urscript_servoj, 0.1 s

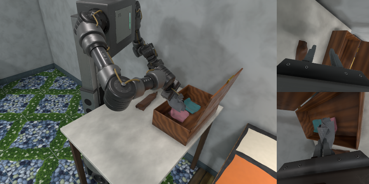R joints 59 42 -78 113 -48 -20 -15, 496 -105 232, 26 59 -77, -30 -70 -64, 5. L joints -1 27 -40 139 -31 -103 -28, 344 188 181, 53 10 -84, 83 -27 49, 45. Torso joints 916. Base. Camera 563 -957 822, -27 78 -57, 94 35 4
servoj([1.0366, 0.7346, -1.3561, 1.9755, -0.8306, -0.3434, -0.2537]) # right
rq_move(244) # right
servoj([-0.0119, 0.4694, -0.6955, 2.4201, -0.5407, -1.8049, -0.4908]) # left
rq_move(150) # left
set_torso([0.916])
set_base([0.000, 0.000, 0.0000])

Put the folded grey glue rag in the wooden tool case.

servoj([1.0053, 0.6839, -1.3680, 1.9111, -0.7967, -0.3630, -0.3005]) # right
rq_move(252) # right
set_base([0.000, 0.000, 0.0004])
